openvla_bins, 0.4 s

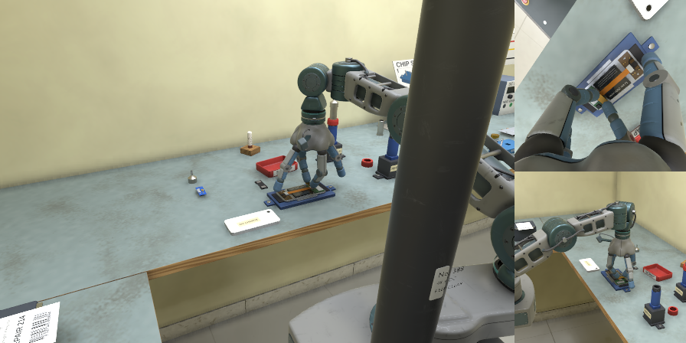R 143 20 943, 3 91 42, -39 -38 84, 14, tips 0 -15 158, 98 0 156, 0 18 158, -98 0 156. Base. Camera 465, -3 -91 -42

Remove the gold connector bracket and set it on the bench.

79 127 114 129 94 112 0 128 128 128 128 128 128 128 128 128 128 128 128 128 128 128
